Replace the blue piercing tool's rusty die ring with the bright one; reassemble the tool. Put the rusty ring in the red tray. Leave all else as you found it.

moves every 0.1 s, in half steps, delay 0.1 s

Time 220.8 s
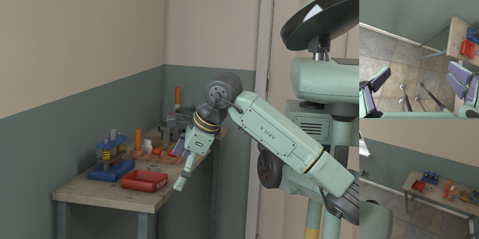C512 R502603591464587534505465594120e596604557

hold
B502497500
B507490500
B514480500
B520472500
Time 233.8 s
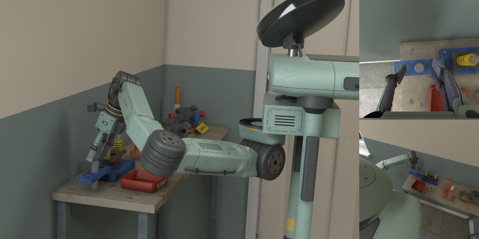C512 R438621698463592513536501593061e491598611

R506444531482564490500e486448540
R509470548482568490500e481456548
R512492562483566492500
R512514576483566492500
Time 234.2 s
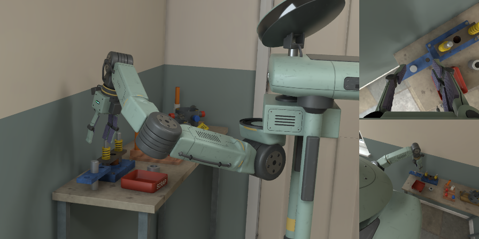C512 R440611706477596515575507566061e488588619

R514528589482568490500
R516536592482566490500e464492591
R518536593483566492500e471484595
R516538592484566490500e474494598
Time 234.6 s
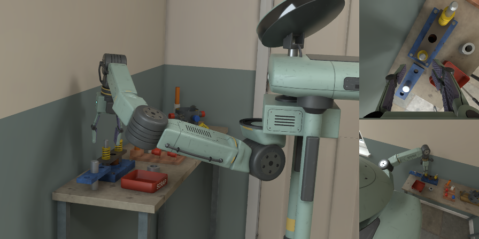C512 R443617725491599509598507521061e479587637

R515544585484564490500
R512552565487548493500
R507552544493532496500
R503542523497518500500
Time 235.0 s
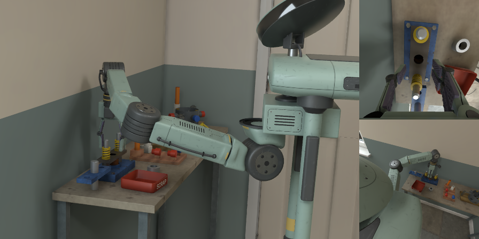C512 R446627741500600500598500479061e474588657

R502530510500506500460
R500516503501500501460
R500506500501498501460
R499502499500498500460
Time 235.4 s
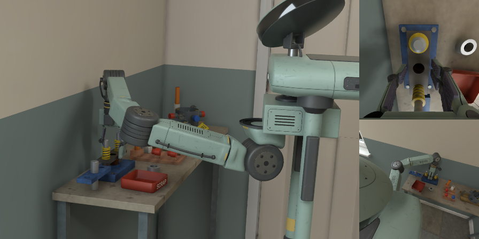C512 R446633744500600500597500474052e473592660

R499500499500500500460
R500500500500500500490
R501500499500500500490
R500500500500500500490
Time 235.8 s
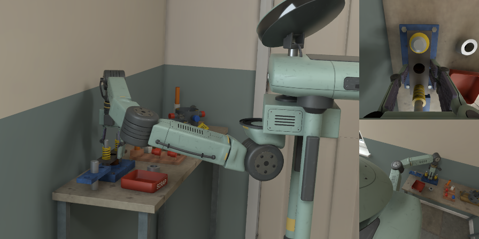C512 R446633744500600500597500474048e473592660

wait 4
R499502499
hold
hold
R500492500
R500478500
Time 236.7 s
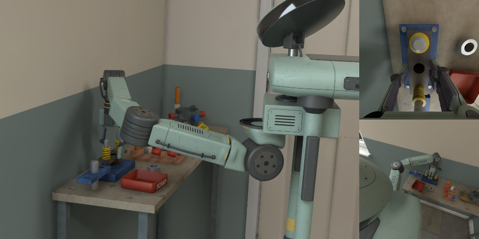C512 R446633744500600500597500474047e473592660

R500454500
R500434500500500500500
R500422500
R501422501
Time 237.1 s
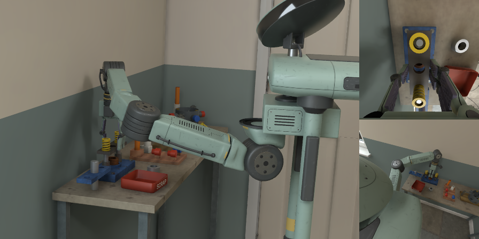C512 R446624743500600500597500475047e474588661

R503424500
R507430501
R520452503
R537478505
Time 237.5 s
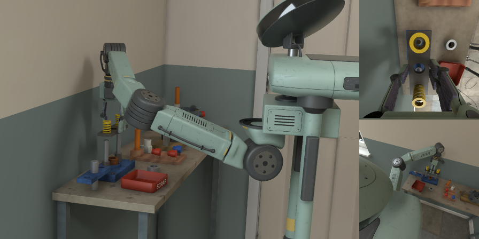C512 R447609744500600500597500475047e476580664

R555510507
R569532509
R579546511
R581546509
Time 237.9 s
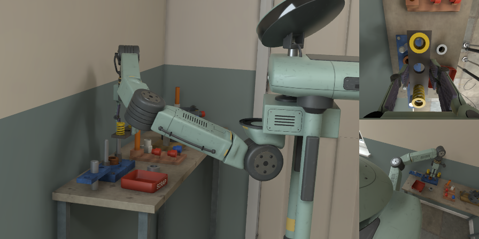C512 R459613746499600500597500475047e477580662

R585548511
R584548512
R582546511e493520504
R582548511
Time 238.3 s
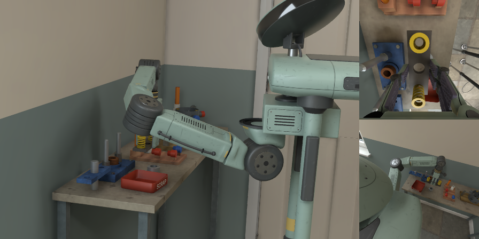C512 R477625748499600500597500475047e476583660

R584548512
R579546511
R572548509
R554544508
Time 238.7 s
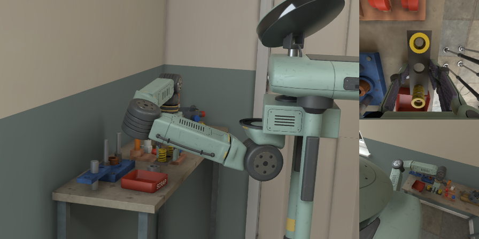C512 R494636751500600500597500475047e474587663

R534534505
R517522503
hold
R500498500
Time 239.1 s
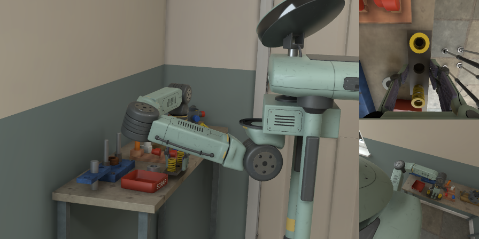C512 R501644752500600500597500475047e473589666

hold
hold
R500500500
R500506500
R501510499
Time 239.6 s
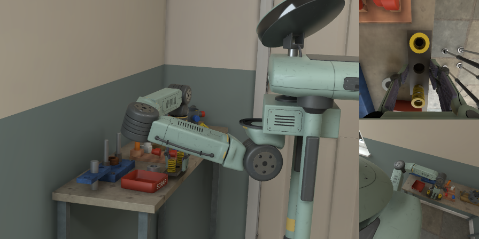C512 R501644752500600500597500475047e473590666

R500508500
R500508500
R500506500
R500502500
